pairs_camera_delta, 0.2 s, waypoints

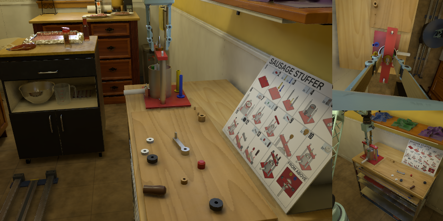R -29 -279 1275, 2 92 40, -99 8 -14, 46. Base. Camera 1378, -1 -91 -41

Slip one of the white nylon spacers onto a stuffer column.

position x=+0 y=-4 z=-3 | base forward=+0 left=+0 turn_left=+0.0
